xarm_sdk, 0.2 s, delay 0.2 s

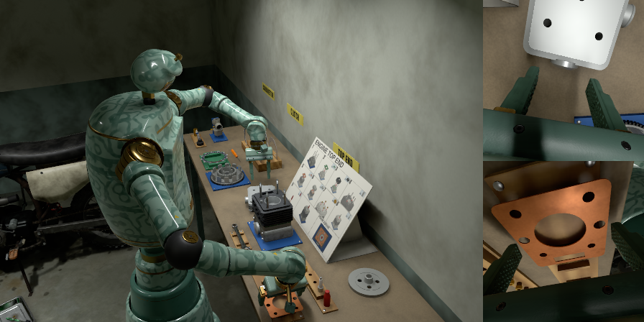R 436 -344 30, -11 41 -91, -96 -27 0, 108. L 403 308 79, 2 -26 -96, -100 -3 -1, 58. Base. Camera 380 -1330 976, -3 89 -45, 100 0 -6
right.set_servo_cartesian([435.8, -344.4, 29.6, -179.9, 25.0, -74.1])
right.set_gripper_position(837)
left.set_servo_cartesian([403.4, 307.5, 79.3, -179.5, -15.2, -88.6])
left.set_gripper_position(445)
base.move(0.0, 0.0, 0.0)

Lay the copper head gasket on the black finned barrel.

right.set_servo_cartesian([436.0, -342.9, 36.2, -179.9, 24.9, -74.1])
right.set_gripper_position(725)
left.set_servo_cartesian([403.5, 307.6, 79.1, -179.5, -15.2, -88.6])
